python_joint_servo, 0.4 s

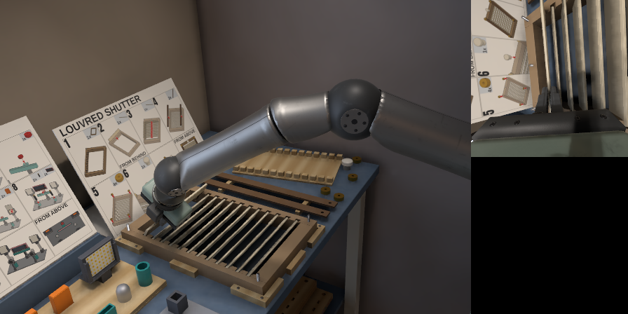R joints -23 61 -3 58 -40 42 144, 796 194 860, 55 -28 -79, -82 1 -57, 5. Torso joints 474. Base. Camera 118 818 1459, 52 -72 -45, -83 -55 -8
arm.servo_j([-0.405, 1.058, -0.045, 1.016, -0.701, 0.731, 2.509])
arm.gripper.move(0.005)
torso.move(0.474)
base.move(0.000, 0.000, 0.000)

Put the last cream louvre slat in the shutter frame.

arm.servo_j([-0.361, 1.106, -0.010, 0.973, -0.678, 0.670, 2.465])
arm.gripper.move(0.000)
